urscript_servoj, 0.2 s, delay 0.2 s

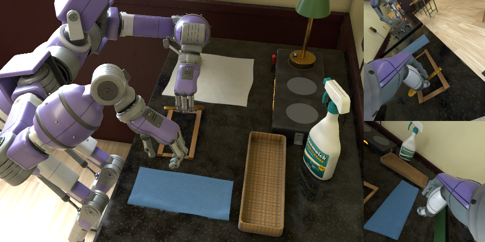R joints 142 76 -68 102 -94 93 -156, 498 -376 182, 0 0 -100, 100 2 0, 38, tips 15 21 124, 21 73 125, 4 73 125, -12 74 122. L joints 112 26 -59 107 91 -80 -8, 460 -41 45, 0 0 -100, -9 100 0, 3, tips 16 -36 124, 20 -55 125, 4 -53 125, -12 -50 122. Torso joints 296. Base. Camera 710 -1048 909, -18 73 -66, 97 24 0
servoj([2.4722, 1.3243, -1.1935, 1.7786, -1.6336, 1.6158, -2.7172]) # right
rq_move(155) # right
set_thumb([0.015, 0.021, 0.124]) # right
set_index([0.021, 0.073, 0.125]) # right
set_middle([0.004, 0.073, 0.125]) # right
set_ring([-0.012, 0.074, 0.122]) # right
servoj([1.9516, 0.4561, -1.0341, 1.8599, 1.5804, -1.4013, -0.1403]) # left
rq_move(247) # left
set_thumb([0.016, -0.036, 0.124]) # left
set_index([0.020, -0.055, 0.125]) # left
set_middle([0.004, -0.053, 0.125]) # left
set_ring([-0.012, -0.050, 0.122]) # left
set_torso([0.296])
set_base([0.000, 0.000, 0.0000])

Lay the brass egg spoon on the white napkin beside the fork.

rq_move(156) # right
set_middle([0.004, 0.072, 0.124]) # right
servoj([1.9927, 0.6000, -0.9790, 2.0071, 1.5324, -1.4369, 0.1497]) # left
rq_move(253) # left
set_thumb([0.016, -0.047, 0.120]) # left
set_index([0.020, -0.047, 0.122]) # left
set_middle([0.004, -0.049, 0.123]) # left
set_ring([-0.012, -0.048, 0.121]) # left
